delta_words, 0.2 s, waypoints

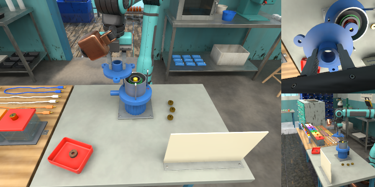R -83 314 512, -1 100 0, 100 1 4, 40. Camera 582, 1 66 75, 100 -2 0

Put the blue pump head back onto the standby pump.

R right 57 down 8 away 22 tipaway 0 close 10
